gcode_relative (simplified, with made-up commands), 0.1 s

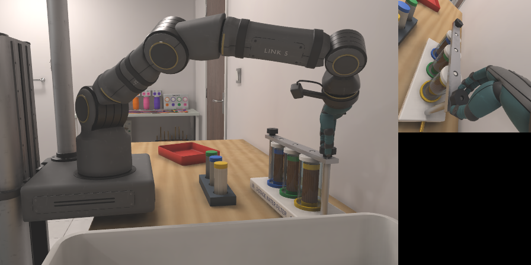R 535 -205 184, 0 0 -100, 50 86 0, 27, tips 12 18 105, 20 58 105, 5 58 105. Base. Camera 144 -812 328, 18 97 -16, 98 -19 0

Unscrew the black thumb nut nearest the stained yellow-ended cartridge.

G91 G1 X0.0 Y0.0 Z0.0 A0.0 B0.0 C-1.5 S13.9
M100 (thumb) 1.0 -8.0 1.0
M100 (index) 0.0 4.0 0.0
M100 (middle) 0.0 3.0 1.0
